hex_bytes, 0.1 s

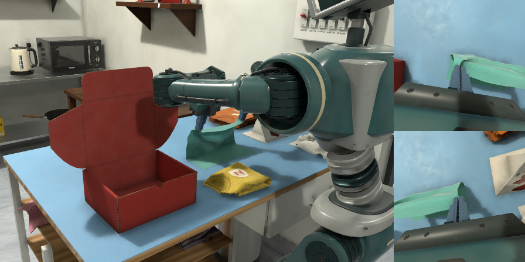R 197 433 1407, -22 94 25, 78 2 63, 2. L 22 431 1264, -21 94 26, 77 0 64, 2. Base. Camera 570, 1 33 94, 100 -3 0

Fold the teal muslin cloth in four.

7A980C86783B7B280FFFF7AE7F485F7D97BB801FFF800800800
